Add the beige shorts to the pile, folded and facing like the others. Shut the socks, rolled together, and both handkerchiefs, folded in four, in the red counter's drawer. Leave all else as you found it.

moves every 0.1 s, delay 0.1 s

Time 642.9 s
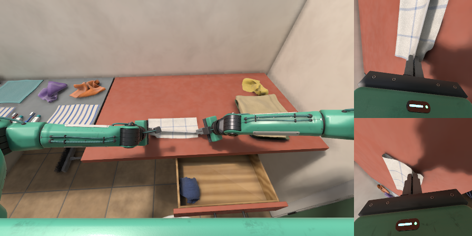C548 R527651359449576540525558422002e633571302 L466652362517573566500567425002e371583305 E500548

R500500496 L499500496
R499501494502500500500 L499500493502500500500
R499502494e504512494 L499500492503500500500
R499502494502500500500e502515494 L499501492
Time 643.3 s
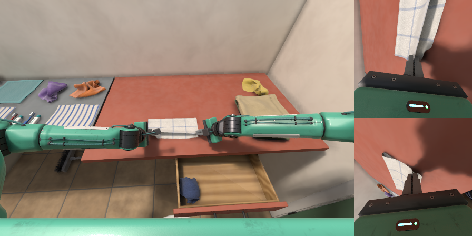C548 R527652357448575542525560424002e634572301 L466652360517572567500568427002e370583304 E500548

R500501495e502511495 L499501494
L499500497501500500500
hold
hold
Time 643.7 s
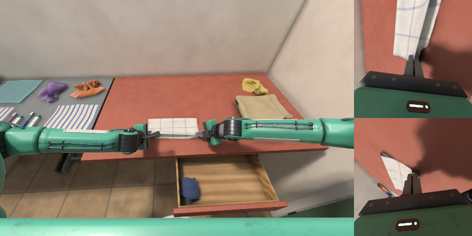C548 R527653356448574543525561424002e635577299 L465653358518571568500569428002e369585303 E500548

hold
R500499499501501500508 L500498499500500500510
R500498499501501500515 L500498499500500500515
R500497499500500500500 L500497499
R500497499 L500497498
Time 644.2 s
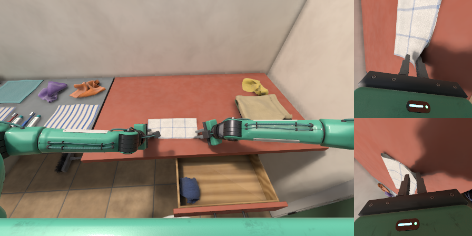C548 R527652356449574544524561425017e635578298 L465653358518571568500569428017e369585303 E500548

R503494497 L499494495
R506491494 L498491491
R508487491 L497487488
R509485490 L497486486
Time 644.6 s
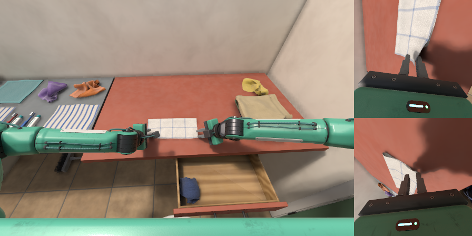C548 R528651356448574543524561425017e637576297 L465651357518571568500569428017e368584302 E500548

R506490494 L498491491
hold
hold
hold
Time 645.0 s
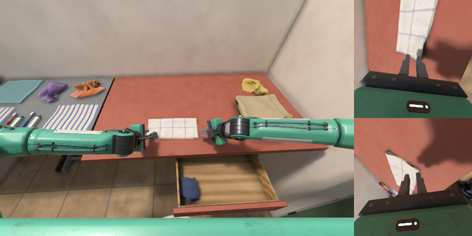C548 R531646353448574543524561425017e639574295 L464647353518571568500570428017e366583301 E500548

hold
hold
R499498499
L500499499
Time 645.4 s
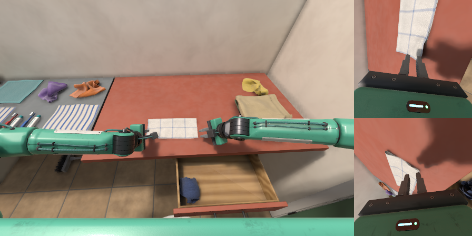C548 R531647353448574543524561425017e639574295 L464647353518571568500569428017e366583301 E500548

R499499499
hold
hold
R501496498499499498500 L500496496
R503493496499498497503 L499493494499501499503
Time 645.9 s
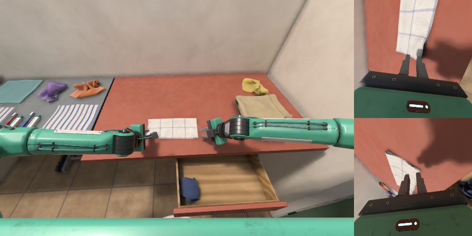C548 R530646353448574543524561425017e639574295 L464647353518571568500569428017e366583301 E500548

R504489494498498495500 L498490491498503497500
R504486493497497494500e498479506 L497487488497503496500
R504482493497496492500e497472508 L496483485497504496500
R505481493496495491505e495474508 L496482484496505495505
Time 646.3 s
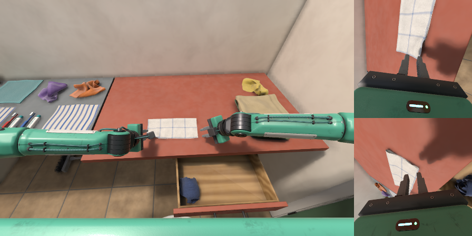C548 R532643351452578540530558424020e639567296 L463644350521572566500568426020e363580298 E500548

R504483493496495490500e492477510 L495483485496505495500
R503486494496494489500 L494483488496504494500
R501491496497493491500 L493486493495503494500
R500495498498492492503 L492488496495501493500
